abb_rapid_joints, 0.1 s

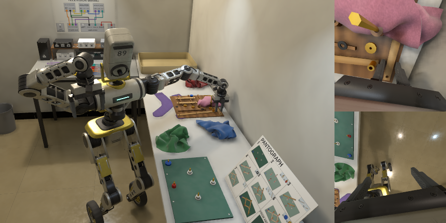R joints 158 49 -116 94 -46 115 -136, 330 -268 422, 0 0 -100, 0 -100 0, 110. L joints 77 102 -105 49 -70 72 -83, 145 758 19, 0 0 -100, 45 89 0, 28. Torso joints 333. Base. Camera 1281 -598 999, -68 53 -51, 59 81 5
T_ROB_R: MoveAbsJ [157.8,49.2,-116.2,93.5,-45.8,115.1,-135.8], vmax, fine, tool0;
T_ROB_R: g_MoveTo 110.0;
T_ROB_L: MoveAbsJ [77.1,101.7,-104.6,49.0,-69.7,71.6,-83.3], vmax, fine, tool0;
T_ROB_L: g_MoveTo 27.9;
Set_torso [333.3];
Set_base [0.0,0.0,0.0];

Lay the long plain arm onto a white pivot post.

T_ROB_L: g_MoveTo 0.0;
